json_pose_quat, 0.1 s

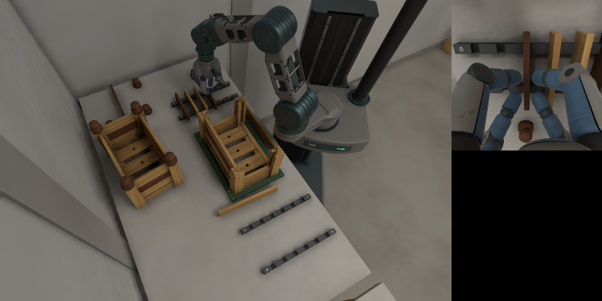R -13 -453 78, 0 1 -100, -15 -99 0, 27, tips 0 -23 158, 23 0 157, 0 23 158, -23 0 158. Base. Camera 809 -260 979, -51 -7 -86, -15 99 1
{"arm": {"position": [-0.013, -0.453, 0.078], "rotation": [0.002, -0.997, 0.076, 0.002], "gripper": 0.027, "thumb": [0.000, -0.023, 0.158], "index": [0.023, 0.000, 0.157], "middle": [0.000, 0.023, 0.158], "ring": [-0.023, 0.000, 0.158]}, "base": [0.000, 0.000, 0.000]}

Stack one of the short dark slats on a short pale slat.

{"arm": {"position": [-0.013, -0.451, 0.061], "rotation": [0.003, -0.997, 0.075, 0.001], "thumb": [0.000, -0.023, 0.157], "middle": [0.000, 0.023, 0.157], "ring": [-0.023, 0.000, 0.157]}}
